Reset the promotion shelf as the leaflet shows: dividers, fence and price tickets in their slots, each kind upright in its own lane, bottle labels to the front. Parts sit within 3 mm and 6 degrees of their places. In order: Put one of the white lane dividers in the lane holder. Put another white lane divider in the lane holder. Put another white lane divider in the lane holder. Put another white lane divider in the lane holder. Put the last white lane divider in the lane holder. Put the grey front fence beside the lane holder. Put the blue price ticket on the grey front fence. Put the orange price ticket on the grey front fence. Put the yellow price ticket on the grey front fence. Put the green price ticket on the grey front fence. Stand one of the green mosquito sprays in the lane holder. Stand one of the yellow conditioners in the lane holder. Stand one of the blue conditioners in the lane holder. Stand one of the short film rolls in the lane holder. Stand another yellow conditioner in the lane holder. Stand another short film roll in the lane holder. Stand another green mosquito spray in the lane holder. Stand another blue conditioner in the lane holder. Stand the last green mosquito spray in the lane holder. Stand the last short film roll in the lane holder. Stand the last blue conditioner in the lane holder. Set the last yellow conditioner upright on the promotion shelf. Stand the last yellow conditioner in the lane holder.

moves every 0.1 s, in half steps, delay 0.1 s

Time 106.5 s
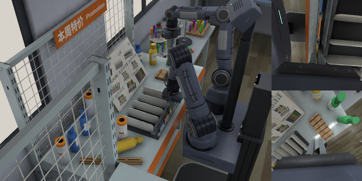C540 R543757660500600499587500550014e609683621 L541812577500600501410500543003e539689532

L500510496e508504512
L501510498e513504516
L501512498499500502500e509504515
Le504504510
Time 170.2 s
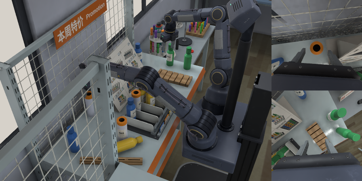C540 R542769678497600503585501553058e605688630 L424778579471593523562500579078e504710519

R529502612496550498500
R526510604496540498500
R525522595496532498500
R518532562500518500500 L503500499
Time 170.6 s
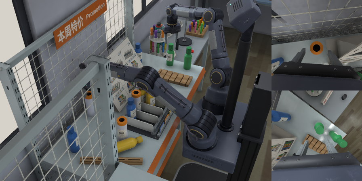C540 R547770699500600500597500524058e598696641 L424778579471593523562500579078e504710519

R510532532502508501500
R502518510
hold
hold
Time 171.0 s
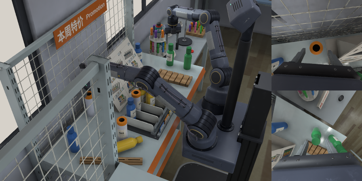C540 R549777709500600500599500515058e595701647 L424778579471593523562500579078e504710519

hold
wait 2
R500496496
hold
hold
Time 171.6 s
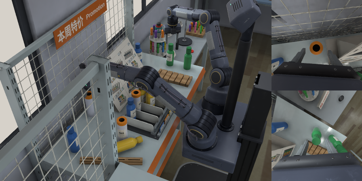C540 R549777709500600500599500515058e595701647 L424778579471593523562500579078e504710519

hold
L493520501
L484542506
L482550508
L486542507
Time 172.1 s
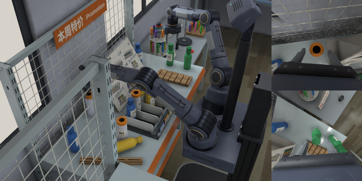C540 R549776709500600500599500515058e595701647 L422783580471593523562500579078e502713521

R502498496 L494526504
hold
hold
L502498496500500500460
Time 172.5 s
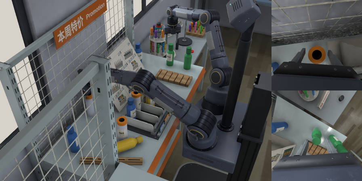C540 R549777709500600500599500515058e595701646 L420789581471593523562500579078e500717523

L501498498500500500460
L501498498500500500460
hold
L502500496500500500460
L502500496500500500460
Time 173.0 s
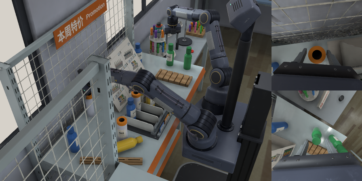C540 R549777709500600500599500515058e595701646 L420789581471593523562500579062e500717523

L502500496500500500460
L502500496500500500490
L501500498500500500490
L501500498500500500490
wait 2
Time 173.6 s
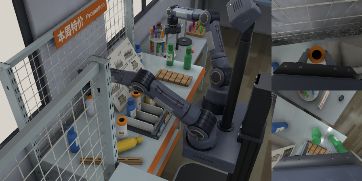C540 R549777709500600500599500515058e595701647 L420789581471593523562500579050e500718523

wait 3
R500478485 L502472496
R498462469500496500500 L502442496
R497460440503490503500 L506406496502504501500
R496470412503484508500 L512390492502508501500
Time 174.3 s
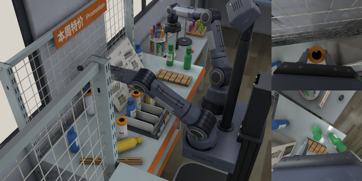C540 R548772704499600500598501517058e596699644 L420781581471593523562500578050e501716523

R493480393504478510500 L524384484500524500500
R489488381504474510500 L538386477500544500500
R489494381504474510500 L556404465500558500500
R490496379502474510500 L574418453500568500500
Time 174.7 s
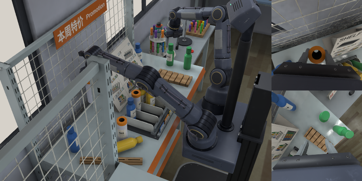C540 R546768681492600503594507534058e607688631 L427756578478593529579500561050e504709518

R491496381502474512500 L589442442500570500500
R489496381502472512500 L601460440500570500500
R488498378502472512500 L611466447500572500500
R490498379500472511500 L615462459501572498500
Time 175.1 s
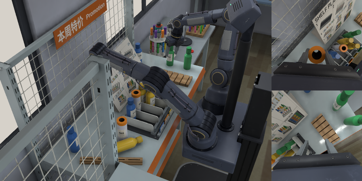C540 R544768655483598503584513553058e618683620 L446744566494593537599501513050e512698501

R490498379499472513500 L618452477499572497500
R491498381499472513500 L617446495498572499500
R491498386498476510500 L611440514500572500500
R492498395499480508500 L606436527500570500500
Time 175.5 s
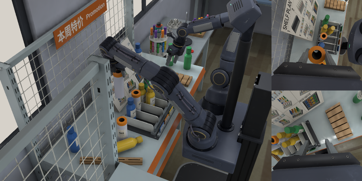C540 R541768628474596499570520569058e627682613 L471734562514593534591501460050e521691492

R494502422498486506500 L599444537498568499500
R497504449 L593460541499564497500
R500502474 L581492540501558498500
L568528530500552500500
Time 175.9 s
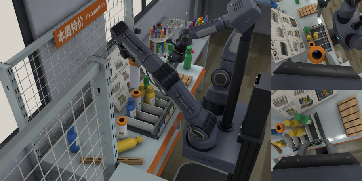C540 R540769613471596496563522574058e629682612 L492724570529593522561500421050e522691497

R501498498 L554566522500556500500
L540592514500562500500
L527610507500566500500
L519616501500566500500
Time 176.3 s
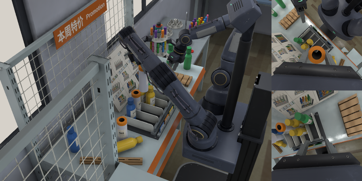C540 R540768613471596496563523574058e629682612 L502737574535593509526500403050e519693501

L513612499500554500500
L508600497502538501500
L504576495502520501500
L503552497500508500500
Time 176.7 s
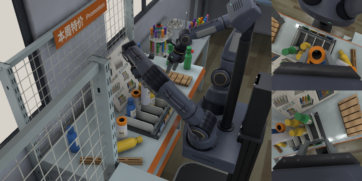C540 R540768613471596496563523574058e629682612 L505764575536593494484500401050e512698505

L503524499
L501506498
hold
hold
hold
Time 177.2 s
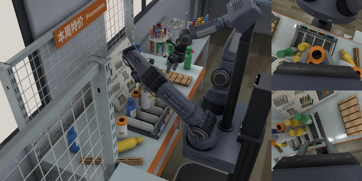C540 R540768613471596496563523574058e629682612 L505769575536593494482500402050e510700506

hold
R503500499
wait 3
R503486514 L498528499500492500500
R504474532500502500500 L496558500500486500500
R507478561502510496500 L498572499501490498500
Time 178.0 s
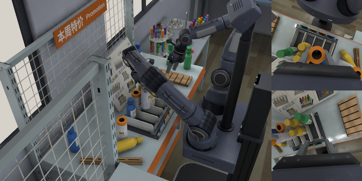C540 R540768614471596496563523574058e630682612 L504771575536593494484500401050e509701506

R511488589501518492500 L500568500e474526504
R511496609500522489500 L501554498
R512502618500526489500 L503536499499500502515
R515506621500528489500 L503516499
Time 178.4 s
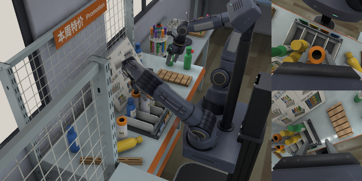C540 R541764633476597499572519566058e627682613 L504786575537593496489501401050e505705507

R515508621500528489500 L503502499
R515508621501528487500
R515506621499528487500
R514506618498528488500 L501498498
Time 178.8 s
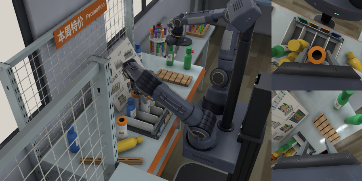C540 R544766660484599502586512549058e617683620 L504788575536593496489500401065e504706507

R514508618498528488500e449530559
R512508618498526488500
R513510614498526490500
R512518607497524492500
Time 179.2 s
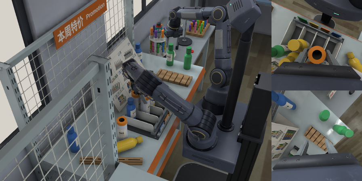C540 R547768687494600502595505530058e606689633 L504788575536593496489500401065e504706507

R510528595497520492500
R506534563500512496500
R503532534501506498500
R502518510
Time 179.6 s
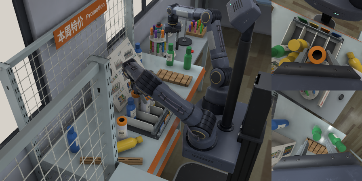C540 R549774707500600499599500515058e596700645 L504788575536593496489500401065e504706507

hold
hold
hold
hold
hold
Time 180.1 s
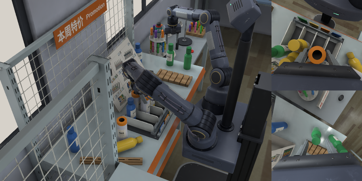C540 R549777709500600500599500515058e595701647 L504788575536593496489500401065e504706507

R500496496
hold
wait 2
R499522497
R500544496
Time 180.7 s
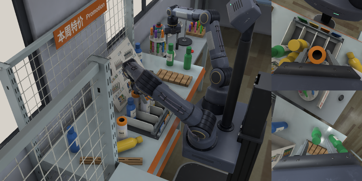C540 R549777708500600500599500515058e595701647 L504788575536593496489500401065e504706507

R502552496
R502544496
R502526496
hold
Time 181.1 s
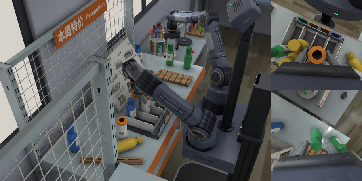C540 R549787708500600500599500515058e594703648 L504788575536593496489500401065e504706507

hold
R501498498502498501460
R501498498502498501460
R502498496500500500460
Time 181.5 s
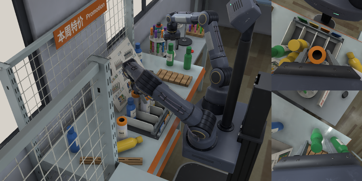C540 R549788708500600500599500515058e594703649 L504788575536593496489500401065e504706507

hold
R501498498500500500460
R501498498500500500467
hold
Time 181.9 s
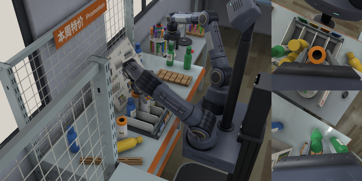C540 R549788708500600500599500515033e594703649 L504788575536593496489500401065e504706507

hold
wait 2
R501468498 L492474499
R502438494 L478446500500498500493
R505420478502494501500 L468418500502486501500
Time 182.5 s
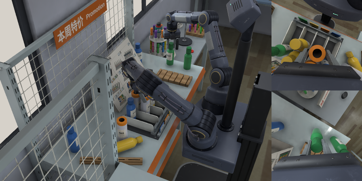C540 R549784708500600500599500515033e594703648 L502784575537593496489500401065e505706507

R510422456500482500500 L458406498501472503500
R517432423500464500500 L450402494499452502500
R524450395500448500500 L445412492498436504500
R527466379500440500500 L436422482498428504500
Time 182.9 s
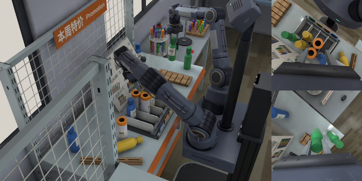C540 R552770696500600500594500534033e600694640 L492764575535594506517500401058e509701504

R528476375500438500500 L427432472498426504500
R521482372498436499500 L419454460498428504500
R512486373498436499500 L418476448498430506500
R497486371498436499500 L414498440496428505500
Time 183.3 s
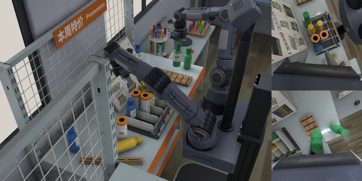C540 R557765669500600500568500574033e615684624 L476752568524595521566500425058e513697498

R481486373498436499500 L419514434497428503500
R463486381500436500500 L422524433497428503500
R447486387500438500500 L424526434495428502500
R432488394498436499500 L422526433495428502500
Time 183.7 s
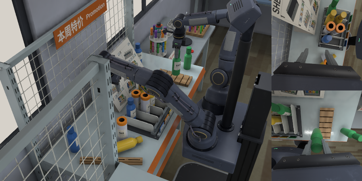C540 R551762642500600501525499597033e622682616 L457755554508596527596500472058e515695492

R420490402498436499500 L422526433496428500500
R413492407497440501500 L424526432496430500500
R408496408499444502500 L422524428494428500500
R412506414499462502500 L422524428494426500500
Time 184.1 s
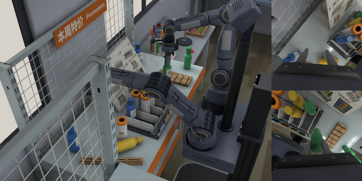C540 R533761621501600500479500598033e611683622 L440761540494597524597500526058e514697490

R423518425500482500500e406522522 L423526429496426498500
R450530449500494500500 L425526430496428498500
R478534476 L429528431496430498500
R494522493499500502500 L432530435496438498500
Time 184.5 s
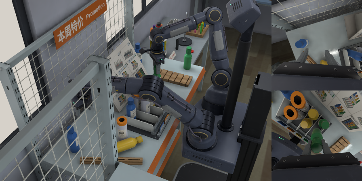C540 R519765608501600500466500594033e593687626 L424767526486598516573499569058e508702493

L434534440498450499500
L450536458498470499500
L471530477500488500500
L489516491
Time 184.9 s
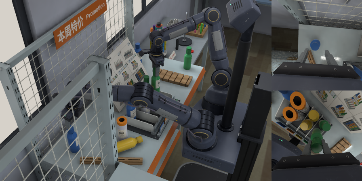C540 R518768607500600500466500594033e591688626 L410775513483598508542500591058e498713495

hold
hold
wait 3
R504498502
L504498502
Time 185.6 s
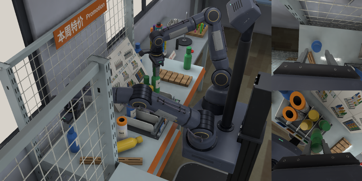C540 R518768607500600500466500594033e591688626 L408777512482598509542500591058e497716495

R503498503
hold
hold
R503498499
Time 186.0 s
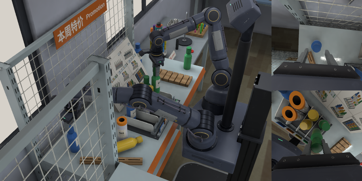C540 R518768608500600500466500594033e591688627 L409777512482598509542500591058e497716495

R503512499 L502508501
R500540500 L495530502
R499562502 L490548504
R499572502 L490552504
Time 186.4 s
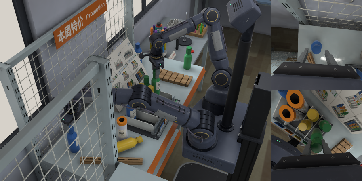C540 R518772607500600500466500594033e590688627 L408780513482598509542500591058e496717496

R502562501 L494538504
R504546500 L501516503
R504528500 L504500502499498502500
hold
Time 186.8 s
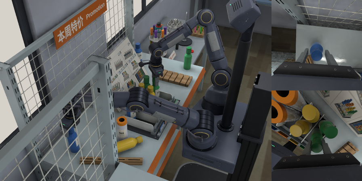C540 R518787608500600500466500594033e584691629 L406788513482598509542500591058e494721496

hold
hold
R503504499498500499512 L502500501500502500460
L503498499500502500460
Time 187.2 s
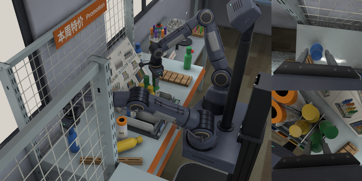C540 R518787608500600500466500594033e584692629 L406788513482598508541500591058e494720496

L503498499500500500460
L503496499500498500460
L502496501500500500460
hold
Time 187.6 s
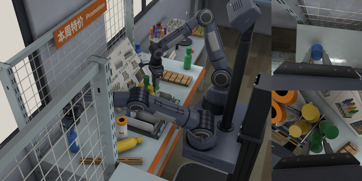C540 R518788608500600500466500594045e583692629 L406788513482598508541500591033e494721496

hold
hold
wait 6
R502472501 L504466500
R503440503500500500513 L504434500
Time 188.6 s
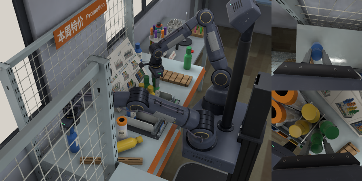C540 R518788608501600499466501594045e583692629 L406788513482598508542500591033e494721496

R511412511 L514404497
R519398523 L528386494
R534410542500502500500 L553384487
R546440562 L576402484
